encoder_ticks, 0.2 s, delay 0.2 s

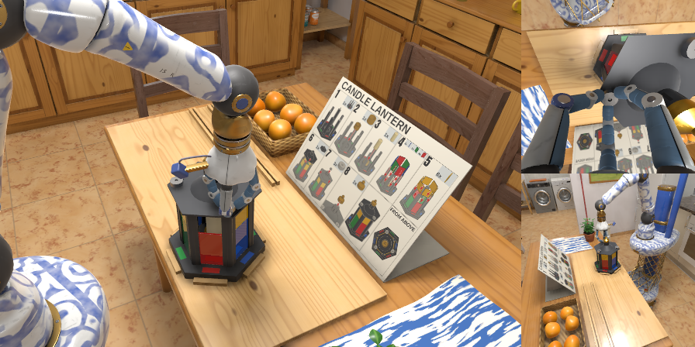R joints 5 15 -17 111 13 54 -62, 450 -114 203, 4 10 -99, 85 52 9, 18, tips 0 -15 144, 17 8 146, -15 8 145. Torso joints 498. Base. Camera -13 -537 763, 63 48 -61, 62 -78 3
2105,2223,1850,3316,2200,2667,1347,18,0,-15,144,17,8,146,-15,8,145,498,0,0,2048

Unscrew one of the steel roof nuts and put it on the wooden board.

2154,2215,1911,3324,2186,2657,780,3,1,2,135,-14,-8,123,12,-1,129,498,0,0,2048
